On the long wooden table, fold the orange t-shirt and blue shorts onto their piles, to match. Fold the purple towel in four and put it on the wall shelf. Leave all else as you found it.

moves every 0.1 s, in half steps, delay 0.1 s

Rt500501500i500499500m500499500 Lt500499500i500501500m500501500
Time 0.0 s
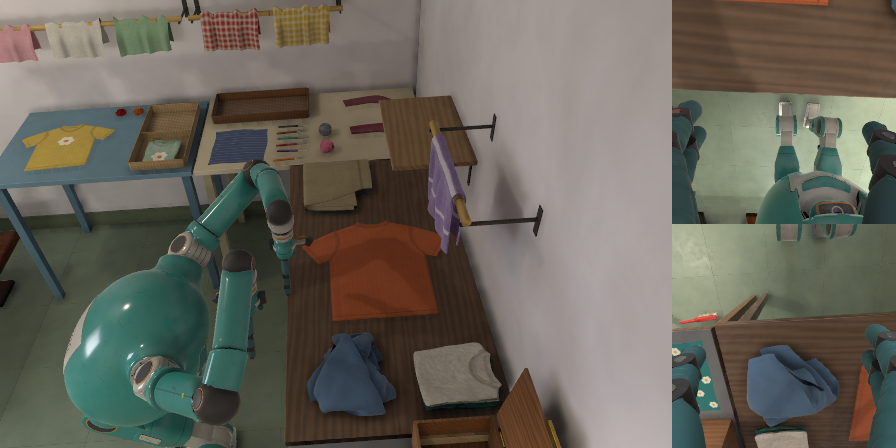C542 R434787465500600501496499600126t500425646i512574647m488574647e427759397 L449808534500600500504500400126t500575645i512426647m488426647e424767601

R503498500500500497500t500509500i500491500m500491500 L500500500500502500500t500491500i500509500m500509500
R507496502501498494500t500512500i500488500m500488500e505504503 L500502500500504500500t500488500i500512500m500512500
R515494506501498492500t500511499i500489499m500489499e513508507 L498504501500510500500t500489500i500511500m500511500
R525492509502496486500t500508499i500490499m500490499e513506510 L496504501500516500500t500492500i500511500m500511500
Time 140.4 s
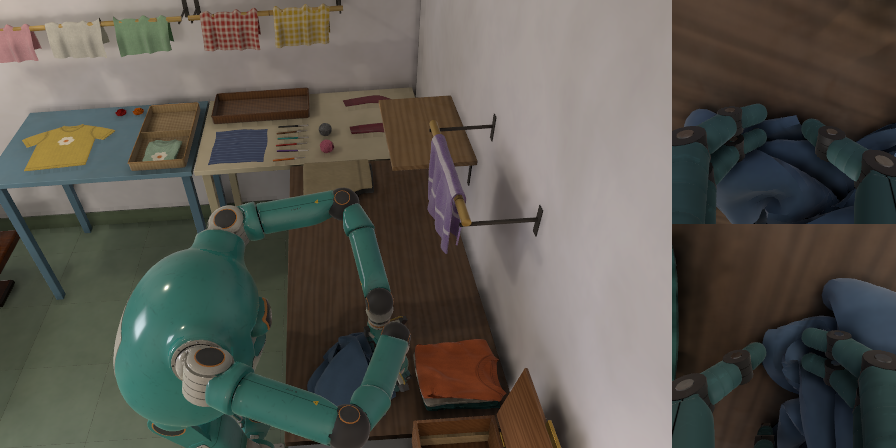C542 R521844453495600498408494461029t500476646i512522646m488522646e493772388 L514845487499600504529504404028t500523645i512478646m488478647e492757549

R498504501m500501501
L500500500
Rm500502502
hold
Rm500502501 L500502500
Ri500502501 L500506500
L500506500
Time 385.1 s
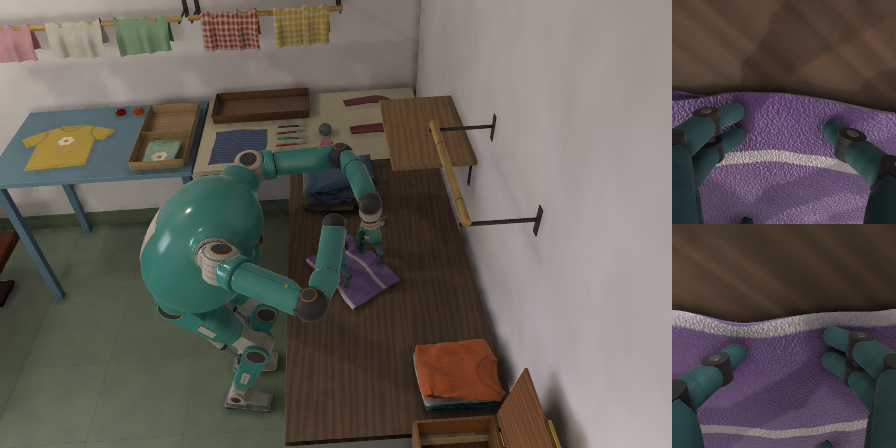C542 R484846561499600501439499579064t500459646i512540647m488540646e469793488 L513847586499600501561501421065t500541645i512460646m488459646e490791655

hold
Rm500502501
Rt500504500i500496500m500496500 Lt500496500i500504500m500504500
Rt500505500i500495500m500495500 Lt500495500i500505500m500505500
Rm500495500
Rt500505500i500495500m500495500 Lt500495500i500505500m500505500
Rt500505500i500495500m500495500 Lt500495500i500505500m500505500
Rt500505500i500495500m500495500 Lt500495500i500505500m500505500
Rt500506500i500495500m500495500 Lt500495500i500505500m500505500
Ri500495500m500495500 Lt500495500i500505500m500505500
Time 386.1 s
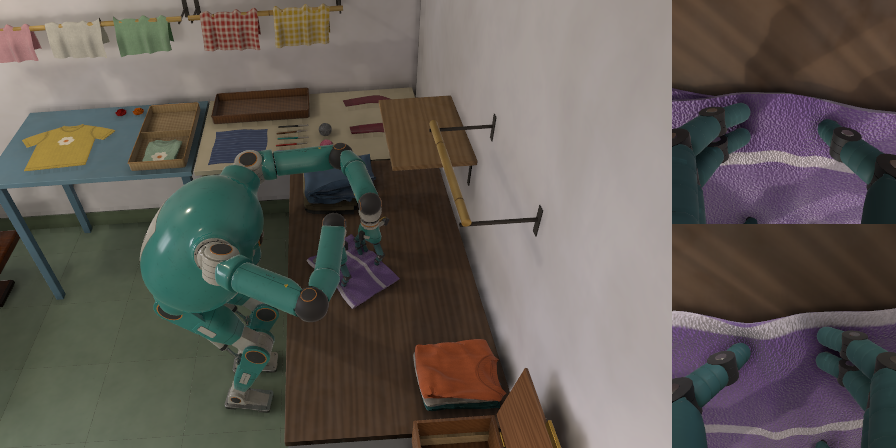C542 R484846561499600501439499579053t500464646i512534647m488534647e469793488 L513846586499600501561501421054t500536646i512466646m488465646e490791655

Rt500506500i500495500m500495500 Lt500495500i500505500m500505500
Rt500506500i500494500m500495500 Lt500495500i500505500m500505500
Rt500506500i500494500m500495500 L501506502t500495500i500505500m500505500
Rt500506500i500494500m500495500 Lt500495500i500505500m500505500
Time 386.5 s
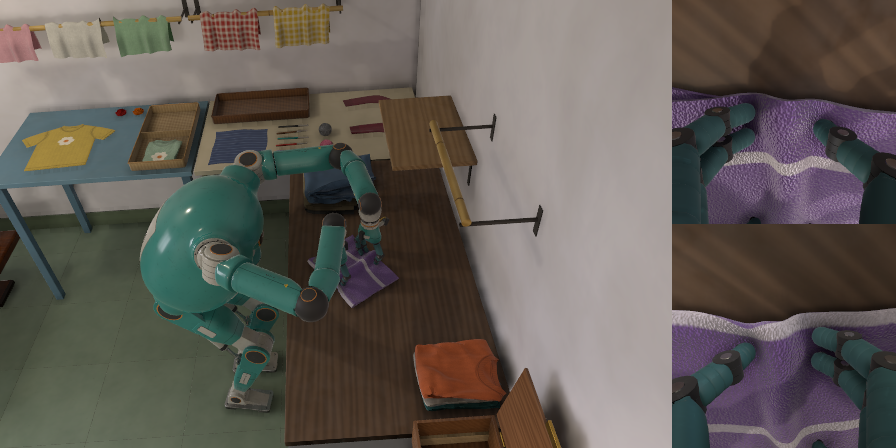C542 R484846561499600501439499579043t500469646i512529647m488529647e469793488 L513846586499600501561501421046t500532646i512470646m488469647e490791655

Rt500507499i500494500m500495500 Lt500495500i500505500m500505500
Rt500507499i500494500m500495500 Lt500495500i500505500m500505500
Rt500506500i500494500m500495500 L500508500t500495500i500505500m500505500
Rt500505500i500494500m500495500 Lt500495500i500505500m500505500
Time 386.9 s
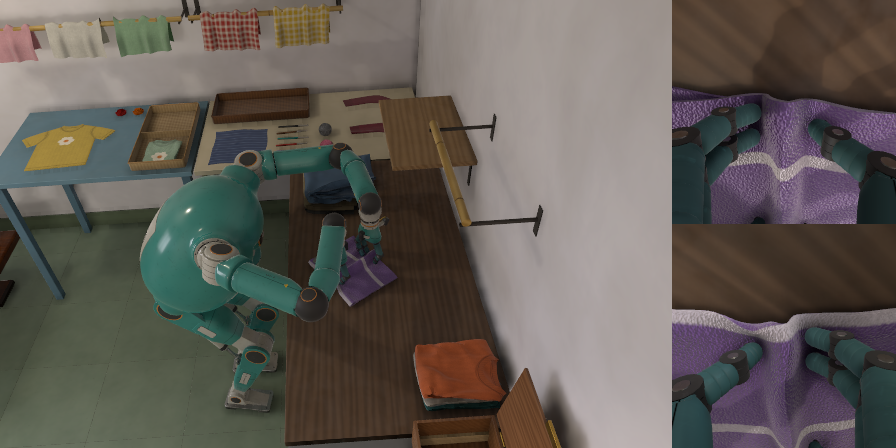C542 R484846561499600501439499579032t500475646i512524647m488524647e469793488 L513846586499600501561501421036t500528646i512475646m488474646e490791655

Rt500505500i500494500m500495500 Lt500494500i500505500m500505500
Rt500506500i500494500m500495500 Lt500494500i500505500m500505500
Rt500506500i500494500m500495500 Lt500494500i500505500m500505500
Rt500507499i500493499m500494499 L501506502t500494499i500505500m500505500
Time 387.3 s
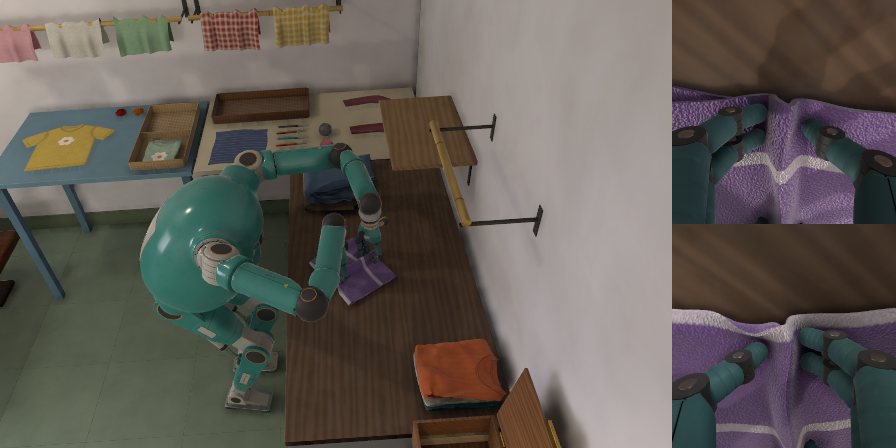C542 R484845561499600501439499579024t500479646i512519647m488520647e469793488 L513846586500600501561501421027t500523646i512479647m488478647e490791655

Rt500502499i500493499m500494499 Lt500494499i500505500m500505500
Ri500493499m500494499 L501508502t500494500i500505500m500505500
Rm500495500 Lt500495500i500506500m500506500
R500506497500500500500i500494500m500495500 Lt500494500m500506500
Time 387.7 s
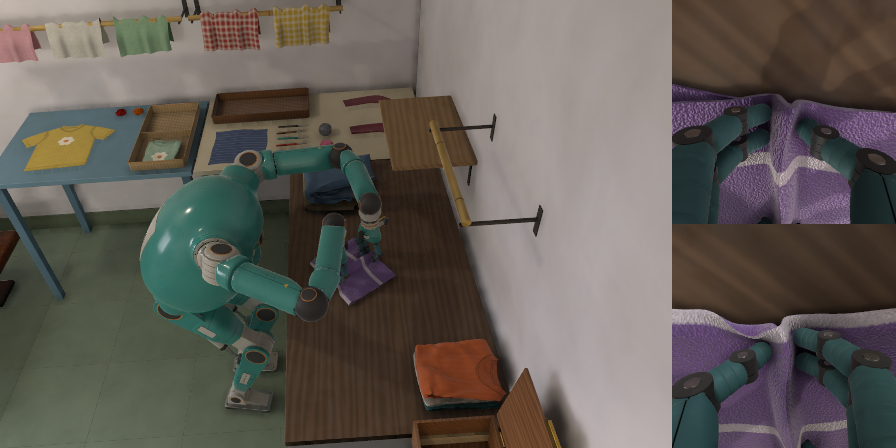C542 R484845561499600501439499579018t500480646i512515647m488516647e470793488 L512846586499600501561501421020t500519646i512482647m488481647e490791655

Ri500494500m500495500 Lt500498499i500507499m500507499
Ri500493500m500494500 Li500507499m500507499
Ri500498499m500493500 Li500507499m500507499
Rt500501500m500493499 L502506499i500507499m500507499
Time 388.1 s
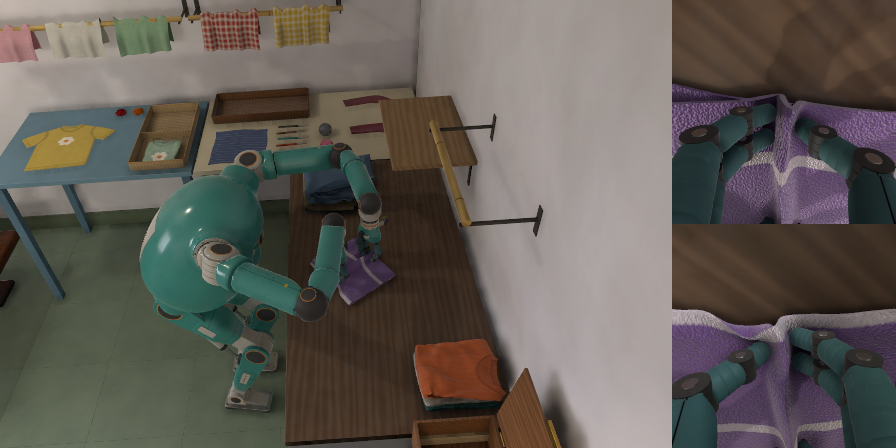C542 R484845561499600502438498579016t500480646i512512648m488512648e469793488 L512846586499600502561502421015t500518646i512487647m488486647e490791655

Rm500492499 Li500507499m500507499
Rt500502499i500497499m500496498 Li500507499m500507499
R503506498t500508497i500492497m500492496 L502508499i500507499m500507499
Rt500515494i500487495m500488494 Lt500499499i500507499m500502499
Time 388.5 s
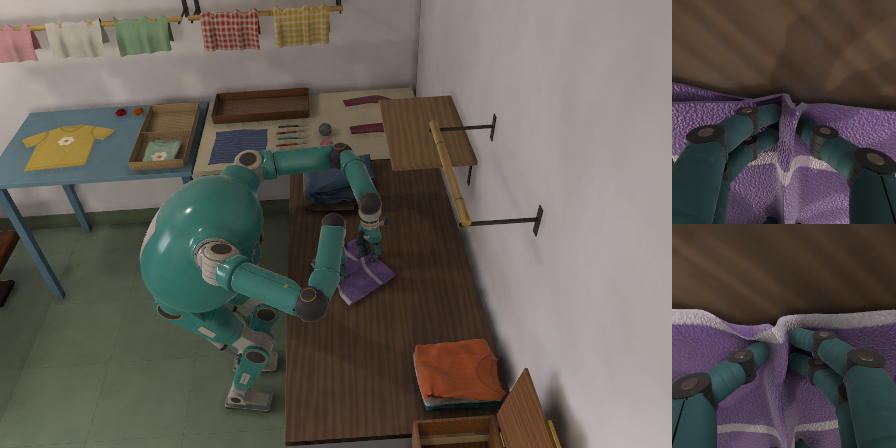C542 R484845561499600501438498579013t500481645i512511647m488509647e469793488 L512846586499600502561502421012t500519646i512491647m488489648e490791655

Rt500518493i500485494m500486494 Li500504499
Lt500492497i500506497m500507497
R502506496 Lt500485495i500511495m500512496
L503506500t500481492i500514493m500515493
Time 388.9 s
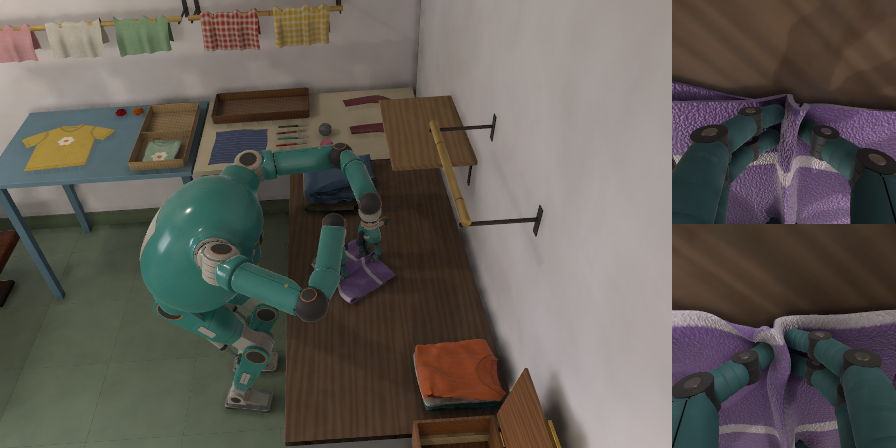C542 R484846561499600501439498579006t500484644i512508646m488507646e469793488 L512846586499600502561502421010t500518645i512493647m488491647e490791655

Lm500514494
hold
R502506499 Lt500484493
L500508500
hold
hold
L503506500
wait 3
R500508497
L501508502
R502506499
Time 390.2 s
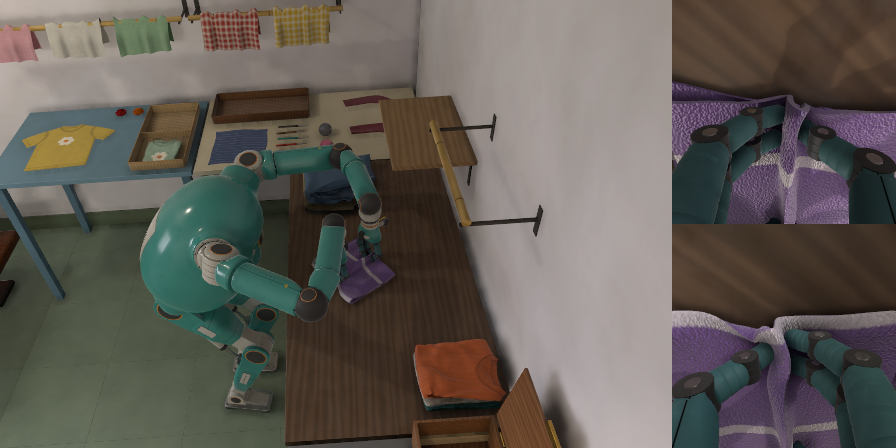C542 R484846561499600501439499579006t500484644i512508646m488507646e469794488 L512847586499600501561501421006t500516645i512494646m488492646e490791655

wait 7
L502506499
hold
hold
L501508502
hold
hold
hold
hold
hold
hold
R500504497 L503504500
R500500497 L503502500
R502496499 L500498500
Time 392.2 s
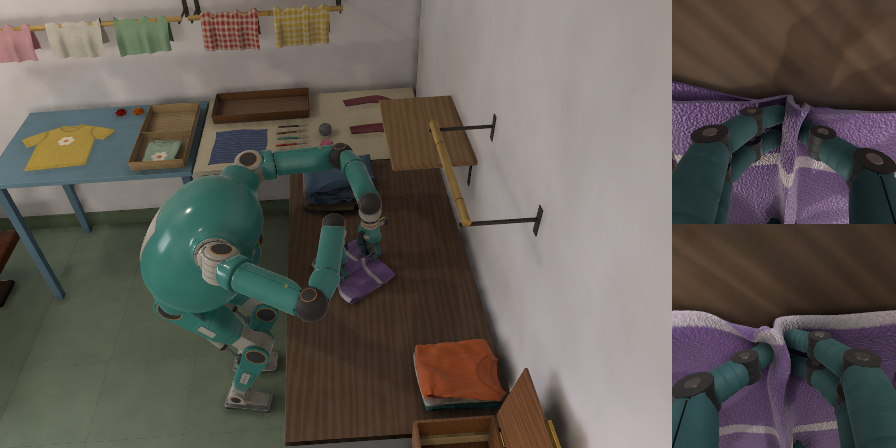C542 R484846561499600501439498579006t500484644i512508646m488507646e469793488 L512846586499600501561502421006t500516645i512494646m488492646e490791655

R502490499 L501490502
R502484499 L501484502
R502478499 L500478500
R502472499 L500472500
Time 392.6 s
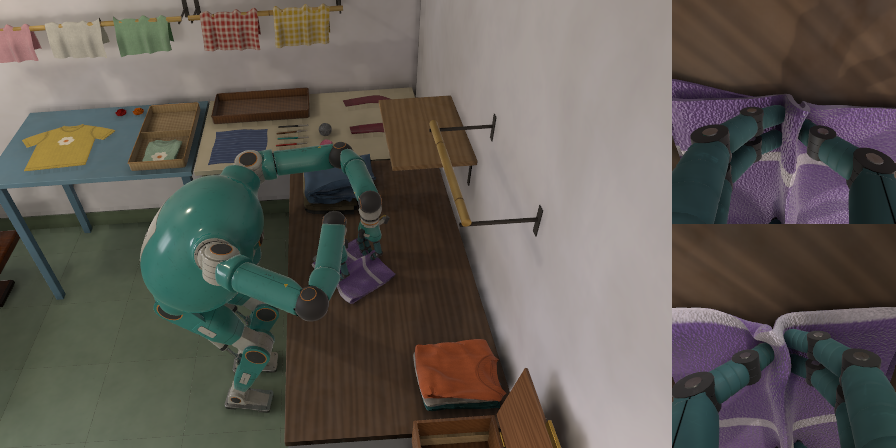C542 R484843561499600501439498579006t500484644i512508646m488507646e469792488 L512844586499600502561502421006t500516645i512494646m488493646e490790655

R500468497 L500466500
R499462498500498500500 L501462502500498500500
R500460500 L500460503
R502458499500498500500 L498456501500496500500
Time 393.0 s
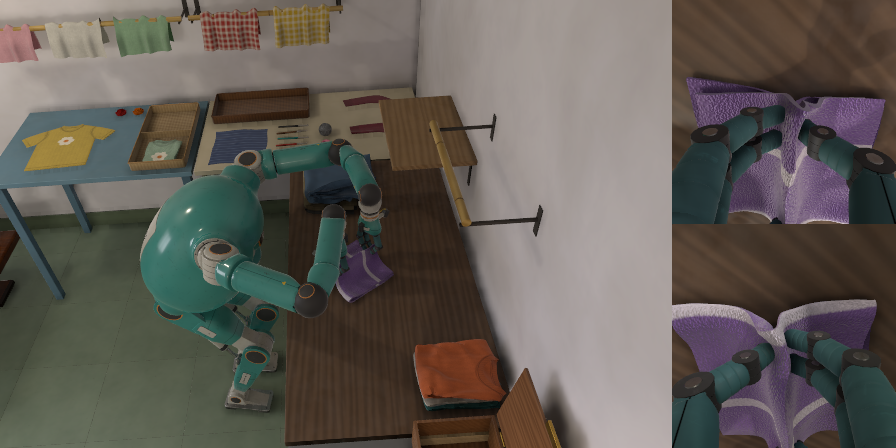C542 R484834560499600501438498578005t500484644i512507646m488507646e469788488 L512835586499600501562502422006t500516645i512494646m488493646e489786655

R503456498498496501500 L497456502500494500500
R503454498496490498500 L494456505499492498500
R502454496496486495500 L492454509498488497500
R503456495495484494500m500488495 L490454510495484497500
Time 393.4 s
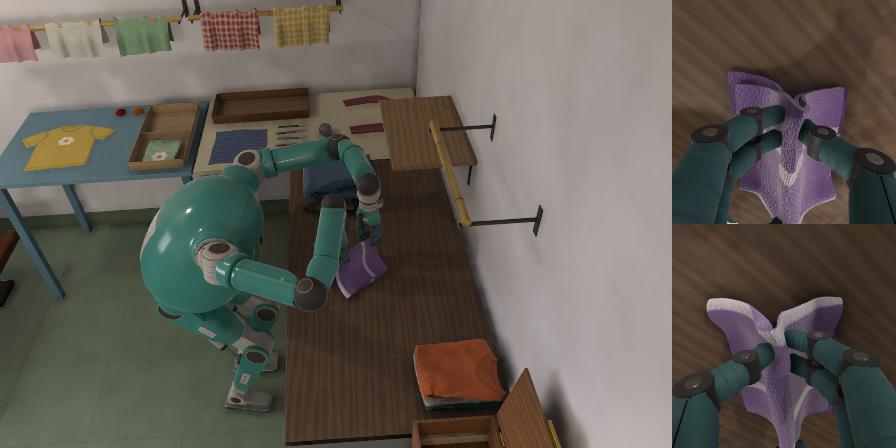C542 R485824560501600500433501574005t500484644i512507646m488507646e469783490 L511825588501600500567500426006t500516645i512494646m488493646e488781656

R505456493493482495500e494462502 L487456510493482495500
R506458495493482495500e490450503 L487460510494482492500
R506458495494484492500e486448501 L486460508494482492500
R505462496494484492500e487454503 L487460510495482494500
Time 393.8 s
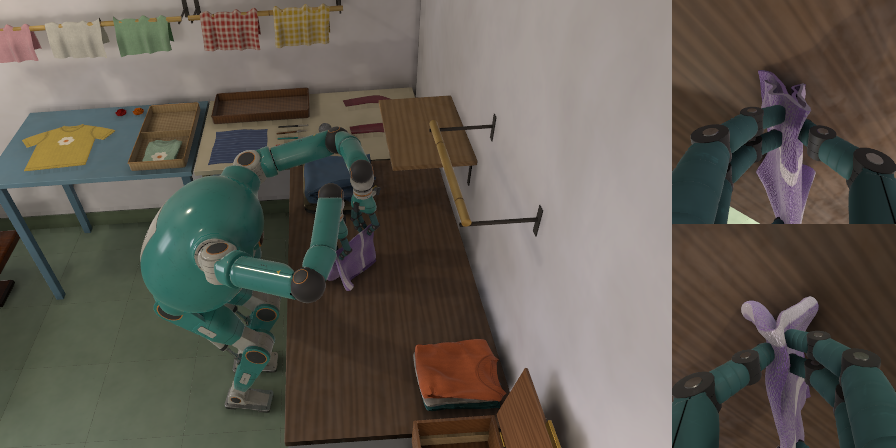C542 R486815558506600496424507565005t500484644i512507646m488506646e467773491 L509816589506600496576492436006t500516645i512494646m488493646e487776661

R504464499494484492500e492466506 L487464510495484494500
R506466501494482492500e496476508 L487466510495484491500
R506468501495482491500e491472505 L487468513495482491500
R506468501494482489500e486464501 L487468513495482491500
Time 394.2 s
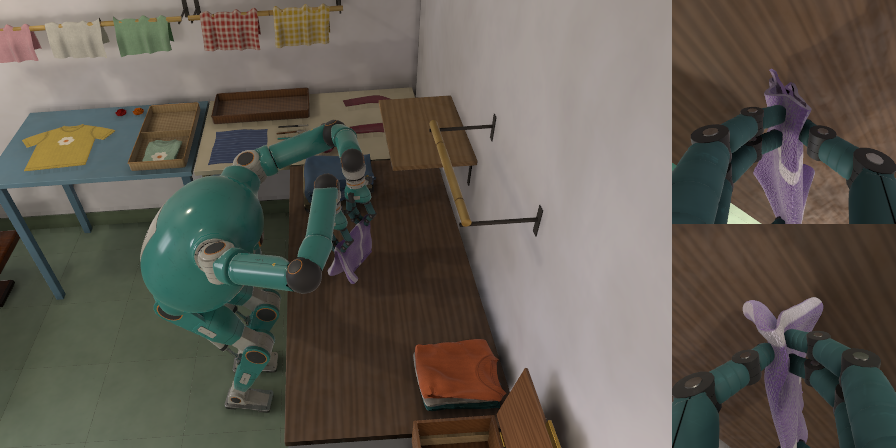C542 R487808558513599493417514554005t500484644i512507646m488506646e466767492 L506809592513599493583485446005t500516645i512494646m488493646e485772665

R507468502494482489500e488468504 L484468512495482491500
R505470503496484488500 L485470514494482489500
R505472503496484488500e491478505 L487472513494484489500
R507470505496482488500e485468504 L487470513496484488500
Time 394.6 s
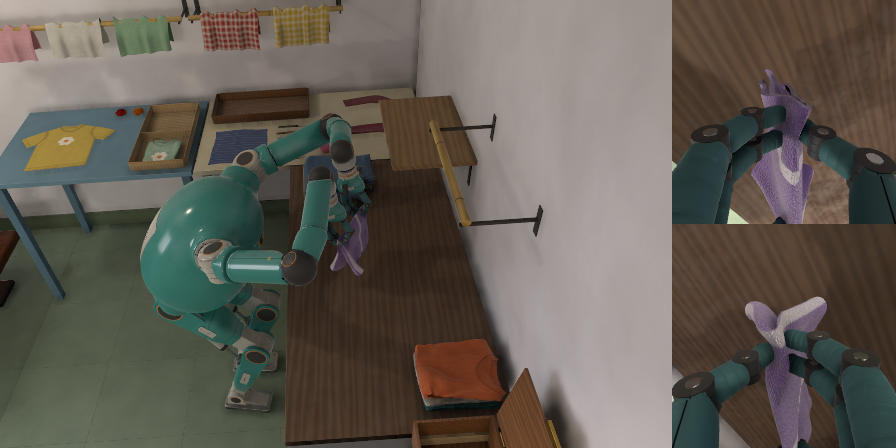C542 R489801559522597492412524542005t500484644i512507645m488506646e463761493 L503802594522597491588476458005t500516645i512494646m488493646e482768669

R507470505496482488500e487472505 L484470512496482488500
R507470505495484487500e490480503 L486468511496482488500
R507470505496486485500 L489470511497484487500
R507468505496486485500 L489468511497486487500
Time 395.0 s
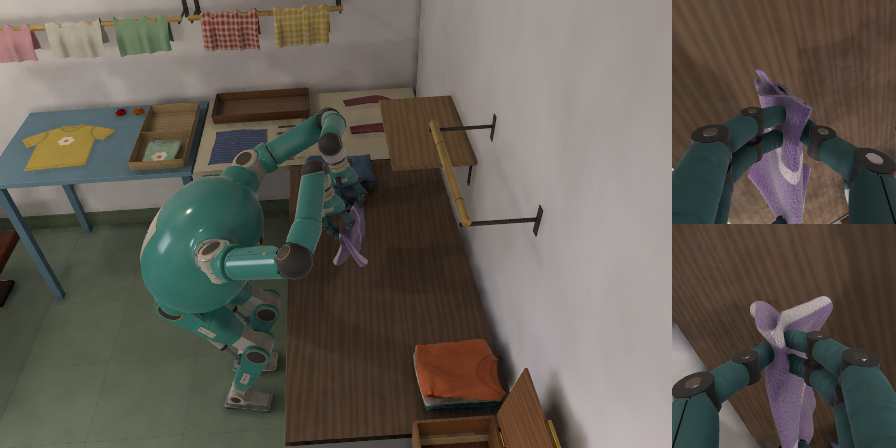C542 R491794560532594492411533531005t500484644i512507645m488505646e461756494 L500795597532594492589467470005t500516645i512495646m488493646e479763672

R505466503496486485500 L487466510497486487500
R507464505496486485500 L489464509498486484500
R508464504498486484500 L492464506498488484500
R508464504499488486500t500515494 L495464507498488484500
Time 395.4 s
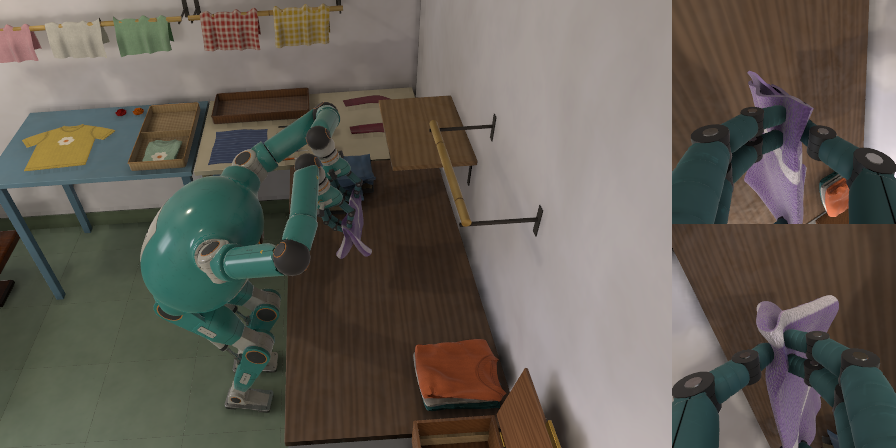C542 R492787561544590494412544520005t500484644i512507645m488505646e459753494 L498787599543590494588456479005t500516645i512495646m488494646e477759673

R511462504498490484500 L495464507498488484500
R512460506499490483500m500489495 L498462507498488484500
R512462506499490483500 L499460506499490483500
R512464503499490483500 L501464504500492484500e486474495
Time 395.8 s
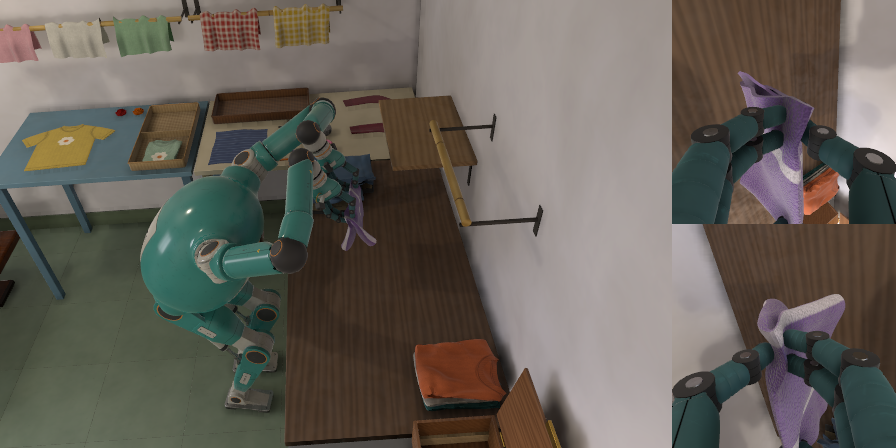C542 R495778562554584496417554513005t500484645i512507645m488505646e458751494 L498779600555584496583446487005t500517645i512495645m488494646e474754672

R511468504499492486500i500489496 L501468504499492486500e486476498
R510472503500494487500 L502472503499492486500
R508478504499494488500 L502478503500494490500
R507480502500496490500t500516493i500489495m500488495 L501480502501496492500
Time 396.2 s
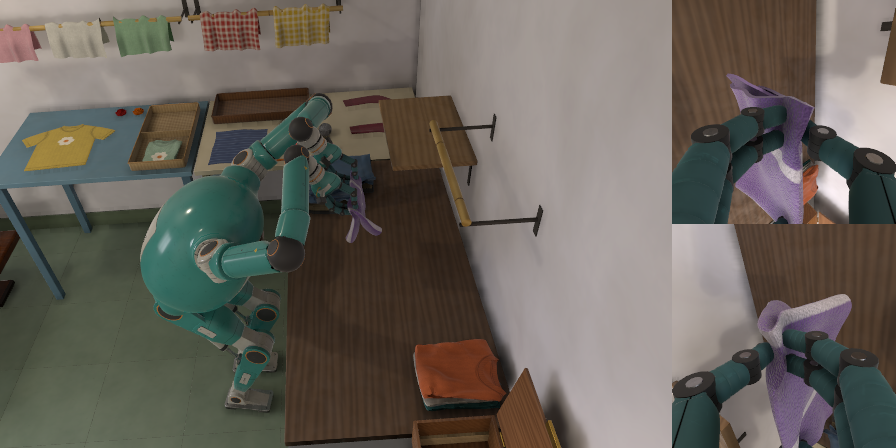C542 R497772563563578499422562509004t500484645i512506646m488505646e457750493 L499773601562578499578438492005t500517645i512495645m488494645e472750671

R504484502499498493500 L501484502499498493500i500511495
R503490500499498496500 L501490502499498496500
R503494500500498497500 L501494502499498496500
hold
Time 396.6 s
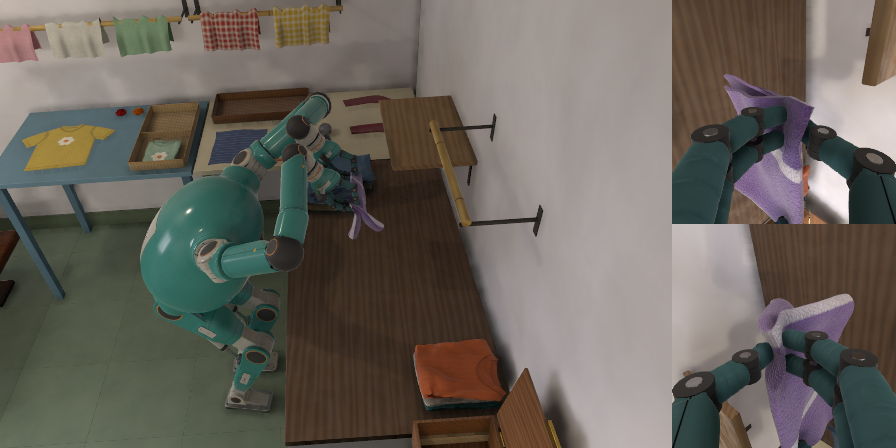C542 R498769563566576500425565507004t500484645i512506645m488505646e456749493 L499770601565576500575435493005t500517645i512495645m488494645e471749671

hold
hold
hold
hold
